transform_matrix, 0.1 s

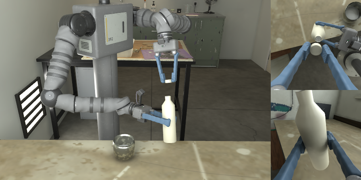R 596 -214 143, 100 8 -1, 8 -96 27, 49. L 550 -165 310, 28 -21 -94, -95 -23 -23, 28. Camera 1038 -1008 681, -57 72 -40, 78 62 0
right matrix: -0.013 0.080 0.997 0.596 0.275 -0.958 0.080 -0.214 0.961 0.275 -0.010 0.143; gripper: 0.049
left matrix: 0.164 -0.947 0.276 0.550 -0.952 -0.225 -0.206 -0.165 0.258 -0.229 -0.939 0.310; gripper: 0.028

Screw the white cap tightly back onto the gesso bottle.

right matrix: -0.012 0.074 0.997 0.599 0.248 -0.966 0.075 -0.205 0.969 0.249 -0.007 0.132; gripper: 0.043
left matrix: 0.185 -0.946 0.265 0.544 -0.944 -0.246 -0.219 -0.164 0.272 -0.210 -0.939 0.305; gripper: 0.018
